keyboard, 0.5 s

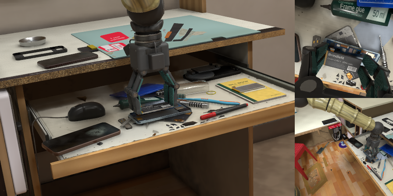R -17 379 1058, 0 100 -1, 91 1 41, 81. Camera 1035, -3 33 94, 100 8 0

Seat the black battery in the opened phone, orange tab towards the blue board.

> d12 f6 w1 x6
